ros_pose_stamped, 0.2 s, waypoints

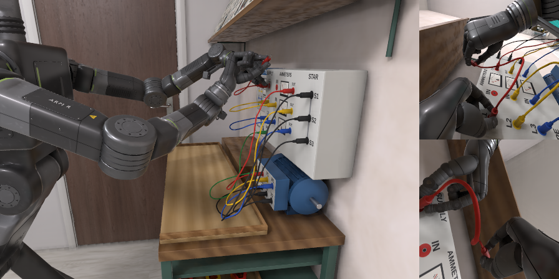R 657 -5 429, 92 -27 30, -9 60 80, 2, tips 15 34 124, 16 56 126, 6 45 62, -10 43 56, -22 42 51. L 690 109 358, 67 -31 -67, -1 91 -42, 3, tips 13 -34 125, 16 -58 126, 7 -45 64, -10 -43 57, -22 -42 52. Base. Camera 415 -754 418, 11 96 -28, 99 -11 -1
right_pose: {position: {x: 0.6574, y: -0.0048, z: 0.4285}, orientation: {x: 0.353, y: 0.476, z: 0.279, w: 0.756}}
right_gripper: {position: 0.0021}
right_thumb: {thumb_x: 0.0153, thumb_y: 0.0336, thumb_z: 0.1241}
right_index: {index_x: 0.0159, index_y: 0.0563, index_z: 0.1259}
right_middle: {middle_x: 0.0064, middle_y: 0.0451, middle_z: 0.0625}
right_ring: {ring_x: -0.0100, ring_y: 0.0433, ring_z: 0.0558}
right_little: {little_x: -0.0218, little_y: 0.0415, little_z: 0.0508}
left_pose: {position: {x: 0.6901, y: 0.1086, z: 0.3578}, orientation: {x: -0.081, y: 0.910, z: -0.201, w: 0.352}}
left_gripper: {position: 0.0027}
left_thumb: {thumb_x: 0.0132, thumb_y: -0.0337, thumb_z: 0.1249}
left_index: {index_x: 0.0160, index_y: -0.0579, index_z: 0.1265}
left_middle: {middle_x: 0.0067, middle_y: -0.0449, middle_z: 0.0642}
left_ring: {ring_x: -0.0098, ring_y: -0.0429, ring_z: 0.0572}
left_little: {little_x: -0.0216, little_y: -0.0415, little_z: 0.0519}
base: {forward: 0.0000, left: 0.0000, turn_left: 0.000}

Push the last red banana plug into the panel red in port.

right_pose: {position: {x: 0.6578, y: -0.0048, z: 0.4283}, orientation: {x: 0.353, y: 0.476, z: 0.278, w: 0.756}}
right_gripper: {position: 0.0001}
right_thumb: {thumb_x: 0.0168, thumb_y: 0.0454, thumb_z: 0.1203}
right_index: {index_x: 0.0183, index_y: 0.0453, index_z: 0.1217}
right_middle: {middle_x: 0.0064, middle_y: 0.0452, middle_z: 0.0632}
right_ring: {ring_x: -0.0101, ring_y: 0.0436, ring_z: 0.0556}
right_little: {little_x: -0.0214, little_y: 0.0415, little_z: 0.0508}
left_pose: {position: {x: 0.6868, y: 0.1080, z: 0.3535}, orientation: {x: -0.081, y: 0.910, z: -0.201, w: 0.352}}
left_gripper: {position: 0.0044}
left_thumb: {thumb_x: 0.0132, thumb_y: -0.0322, thumb_z: 0.1249}
left_index: {index_x: 0.0155, index_y: -0.0598, index_z: 0.1265}
left_middle: {middle_x: 0.0067, middle_y: -0.0450, middle_z: 0.0642}
left_ring: {ring_x: -0.0094, ring_y: -0.0429, ring_z: 0.0577}
left_little: {little_x: -0.0209, little_y: -0.0415, little_z: 0.0525}
base: {forward: 0.0001, left: 0.0000, turn_left: 0.000}
